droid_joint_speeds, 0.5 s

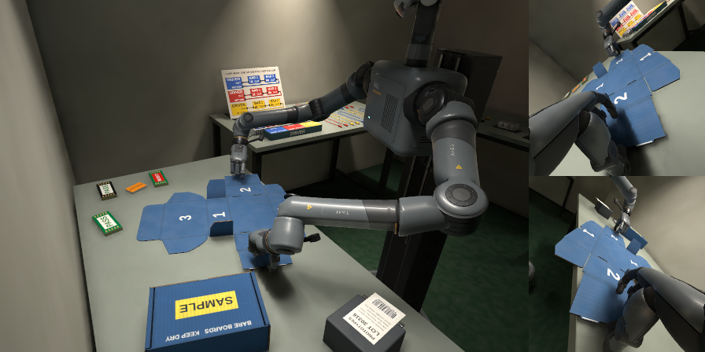R joints 24 47 -24 83 93 -69 -69, 567 -246 11, 4 14 -99, 21 97 15, 30, tips 16 13 110, 27 77 109, 6 44 75, -13 40 67. L joints 21 63 -36 95 103 -51 -60, 533 257 11, 5 -13 -99, -35 93 -14, 30, tips 16 -13 109, 27 -76 109, 6 -44 75, -13 -40 67. Torso joints 661. Base. Camera 643 953 644, -13 -88 -46, -99 13 3

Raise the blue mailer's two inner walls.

[0.05, 0.01, 0.08, 0.08, 0.16, -0.16, -0.03, 0.74, 0.005, 0.003, -0.003, 0.000, 0.000, 0.000, 0.000, 0.000, 0.000, 0.000, 0.000, 0.000, 0.04, 0.00, 0.13, 0.05, 0.19, -0.17, -0.12, 0.86, 0.004, -0.007, -0.005, 0.000, 0.000, 0.000, 0.000, 0.000, 0.000, 0.000, 0.000, 0.000, 0.000, 0.000, 0.000, 0.000]
